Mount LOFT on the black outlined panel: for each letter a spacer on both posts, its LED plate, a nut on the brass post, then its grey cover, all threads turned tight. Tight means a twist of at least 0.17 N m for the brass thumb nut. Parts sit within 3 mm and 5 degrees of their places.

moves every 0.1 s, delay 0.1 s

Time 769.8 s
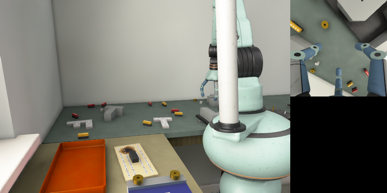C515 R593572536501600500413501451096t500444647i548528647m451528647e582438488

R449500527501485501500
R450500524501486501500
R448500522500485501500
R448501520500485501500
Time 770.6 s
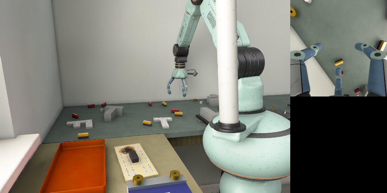C515 R548573555501600500443500418096t500444647i548528647m451528647e563448496

R445500508501485501500
R444500504500486501500
R445500500500486500500
R444500496500485500500
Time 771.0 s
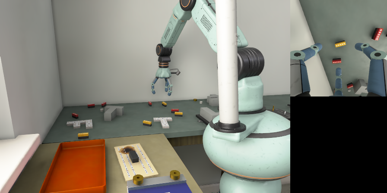C515 R524572558501600500462501408096t500444647i548528647m451528647e552455498

R444501493500485501500
R444501489500485501500
R447500485500486501500
R448500480500486501500
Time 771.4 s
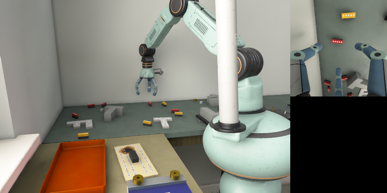C515 R499573554501600500484500401096t500444647i548528647m451528647e541461496

R450500477500485501500
R451500473500485501500
R454500470500486500500
R455500467500486500500
